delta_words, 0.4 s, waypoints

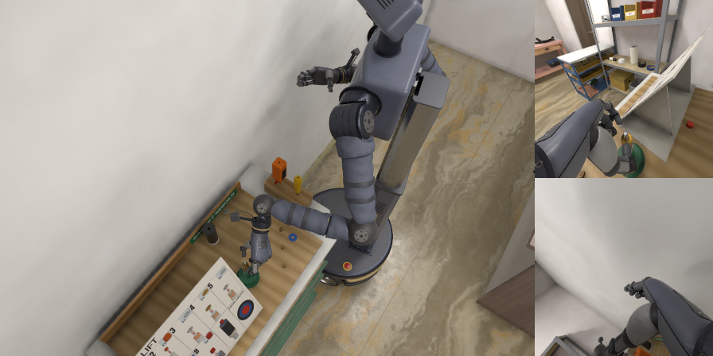R 150 1121 1058, -34 -28 -90, -91 -15 39, 96, tips 15 -12 123, 21 106 124, 4 106 125, -13 107 122, -28 104 102. L -106 1328 450, -46 87 -17, -34 0 94, 22, tips 16 -21 106, 17 -72 107, 6 -44 74, -10 -41 63, -21 -38 58. Camera 1500, -2 86 51, 100 2 0

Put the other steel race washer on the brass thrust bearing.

R right 0 tipaway 0 L left 16 up 16 away 38 cw 1 open 1t500501500i500500500m500500500r500501502l500499501
